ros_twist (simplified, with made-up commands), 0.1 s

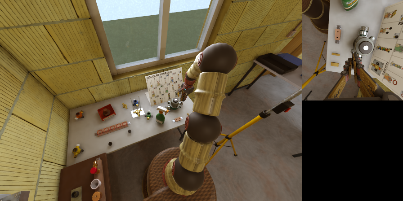R 515 -345 160, 1 -3 -100, 98 20 0, 4. Base. Camera 47 158 945, 57 -23 -79, -38 -93 0

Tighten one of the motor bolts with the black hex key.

twist: {linear: {x: -0.006, y: -0.002, z: 0.000}, angular: {x: 0.02, y: 0.00, z: -0.70}}
gripper: {position: 0.000}
cmd_vel: {linear: {x: 0.000, y: 0.000}, angular: {z: 0.00}}
